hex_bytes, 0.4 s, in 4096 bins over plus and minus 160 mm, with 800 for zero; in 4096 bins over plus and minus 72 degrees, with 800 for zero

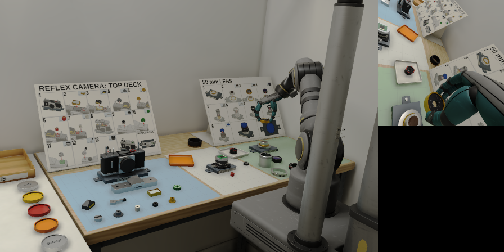R 334 360 1412, 0 100 -1, -96 0 27, 33, tips 13 17 104, 18 63 105, 3 62 105. Base. Camera 499, 2 28 96, 100 -6 0

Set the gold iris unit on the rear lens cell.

7977BAACB80280082FC53800800800800800800800800800800800800
